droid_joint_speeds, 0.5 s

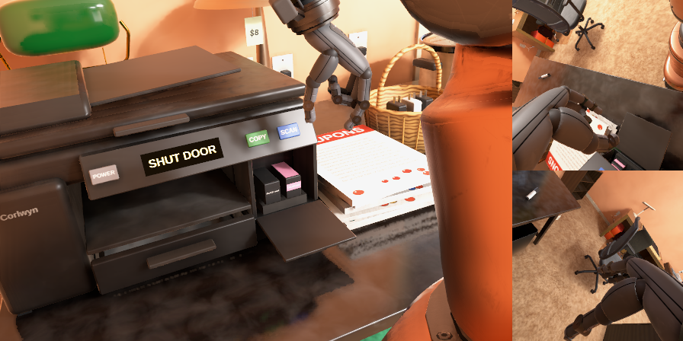R joints -35 40 6 111 -82 40 103, 453 91 331, 0 0 -100, 100 0 0, 81, tips 13 -10 103, 18 89 104, 3 90 105, -11 90 102. L joints 86 14 7 120 28 34 -127, 133 509 235, -26 10 -96, -89 37 28, 24, tips 13 -15 105, 13 -65 106, 5 -36 62, -9 -34 56. Torso joints 209. Camera -138 65 424, 31 84 -45, 92 -38 -8

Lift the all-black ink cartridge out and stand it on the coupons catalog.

[0.00, 0.00, 0.00, 0.00, 0.00, 0.00, 0.00, 0.00, 0.000, 0.000, 0.000, 0.000, 0.000, 0.000, 0.000, 0.000, 0.000, 0.000, 0.000, 0.000, -0.73, 0.19, -0.41, 0.04, -1.34, -0.11, 0.68, 0.85, -0.001, 0.000, -0.001, 0.000, 0.001, -0.001, 0.001, 0.000, -0.001, 0.000, 0.000, 0.000, 0.000]
